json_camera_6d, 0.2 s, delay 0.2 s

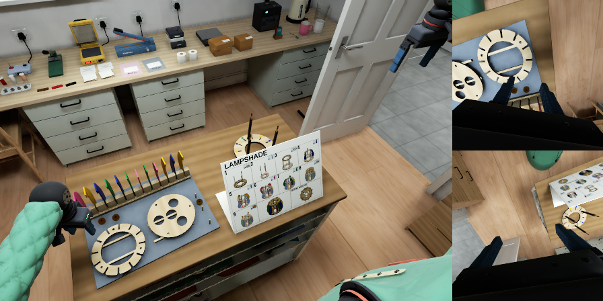R 582 -272 829, -3 65 76, -95 21 -22, 110. L -458 256 832, -2 64 77, -100 -3 -1, 52. Base. Camera 970, 3 -65 -76
{"right": {"position": [0.582, -0.272, 0.829], "rotation": [0.309, 0.728, -0.612, -0.951, 0.215, -0.224], "gripper": 0.110}, "left": {"position": [-0.458, 0.256, 0.832], "rotation": [-0.021, 0.765, -0.644, -0.999, -0.032, -0.005], "gripper": 0.052}, "base": [0.000, 0.000, 0.000]}

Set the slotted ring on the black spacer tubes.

{"right": {"position": [0.582, -0.272, 0.830], "rotation": [0.309, 0.728, -0.612, -0.951, 0.214, -0.225], "gripper": 0.110}, "left": {"position": [-0.460, 0.305, 0.889], "rotation": [-0.021, 0.766, -0.643, -0.999, -0.034, -0.008], "gripper": 0.052}, "base": [0.000, 0.000, 0.001]}
